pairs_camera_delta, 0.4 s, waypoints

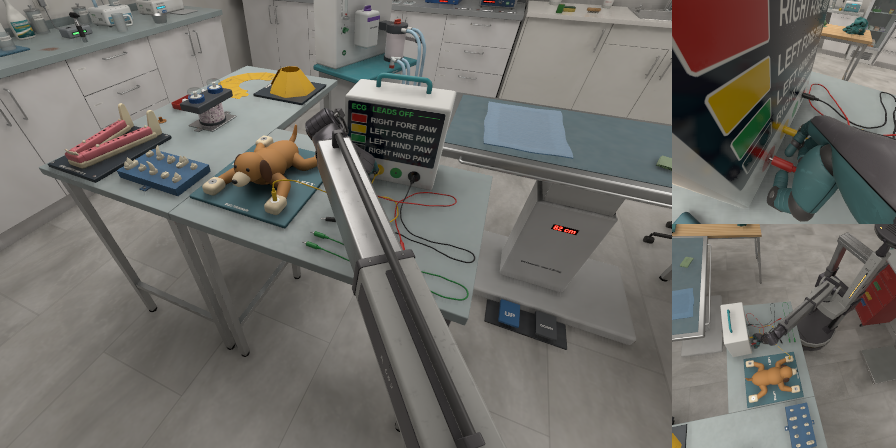R 70 -159 1000, -4 28 96, 94 34 -6, 6, tips 17 29 104, 18 67 105, 7 34 79, -8 29 72, -18 30 64. Base. Camera 1437, 0 -74 -67

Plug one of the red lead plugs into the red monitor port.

position x=-6 y=+11 z=-8 rotation rx=+0.5 ry=+0.7 rz=+0.5 grip=-1 thumb thumb_x=+1 thumb_y=+1 thumb_z=+0 index index_x=+0 index_y=-2 index_z=+0 middle middle_x=+0 middle_y=+1 middle_z=+3 ring ring_x=+0 ring_y=+1 ring_z=+4 little little_x=+0 little_y=+2 little_z=+3 | base forward=+0 left=+0 turn_left=+0.0
